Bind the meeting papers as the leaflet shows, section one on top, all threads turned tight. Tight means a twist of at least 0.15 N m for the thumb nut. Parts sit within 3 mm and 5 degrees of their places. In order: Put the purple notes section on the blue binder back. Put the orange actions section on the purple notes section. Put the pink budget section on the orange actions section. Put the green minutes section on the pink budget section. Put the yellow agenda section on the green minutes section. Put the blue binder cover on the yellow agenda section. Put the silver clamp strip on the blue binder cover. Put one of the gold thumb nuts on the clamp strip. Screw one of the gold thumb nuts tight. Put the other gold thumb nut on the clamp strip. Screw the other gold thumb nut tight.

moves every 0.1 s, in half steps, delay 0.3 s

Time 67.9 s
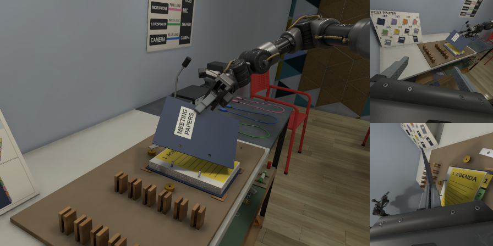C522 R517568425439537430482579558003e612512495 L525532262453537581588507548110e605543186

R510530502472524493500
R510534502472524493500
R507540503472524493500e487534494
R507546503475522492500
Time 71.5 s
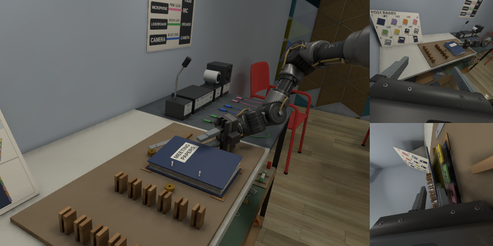C522 R521592427417518447510598517026e609533492 L525532262453537581588507548110e605543186

R513474524517486501500
R504464506525480503500
R499462497530478503500
R497462496530478503500
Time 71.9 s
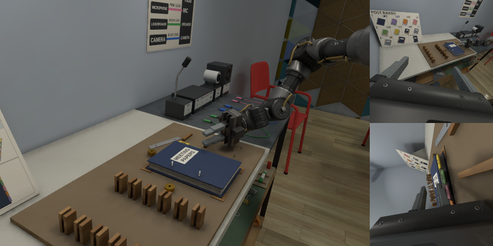C522 R526591436418519446509598520029e617529494 L525532262453537581588507548110e605543186

R495464496530476503500
R494470499530476503500
R488478503530476503500
R482484505530478503500
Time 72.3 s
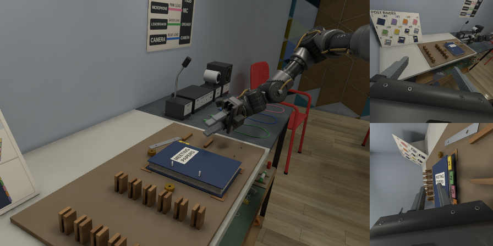C522 R526583436426528439503592539030e622520496 L525532262453537581588507548110e605543186

R477490507530478501500
R473496509530478501500
R471500510530476503500
R470504512531476504500
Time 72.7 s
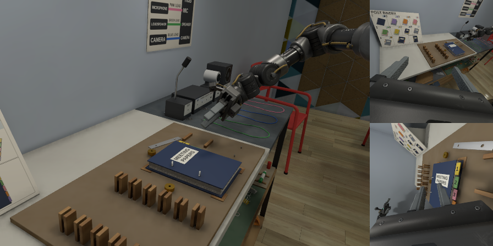C522 R524578436435540435492581557030e621515496 L525532262453537581588507548110e605543186

R467506513531478504500
R465508514530478503500
R464512516530478503500
R463512518530478503500
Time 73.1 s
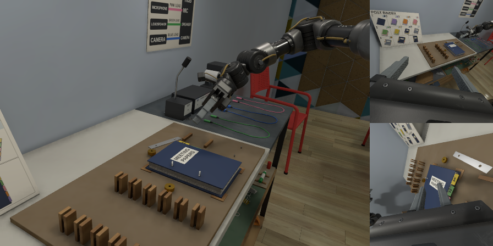C522 R518578439445553435480567572030e613512495 L525532262453537581588507548110e605543186

R463514518532478502500
R464514516532478502500
R464514516531478504500
R465518517530476503500
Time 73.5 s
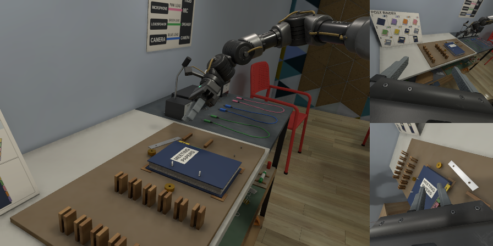C522 R511580442454565440466550580030e601508493 L525532262453537581588507548110e605543186

R470522517530476503500
R473528516530478503500
R475534515531478504500
R481538513531478504500e457502475
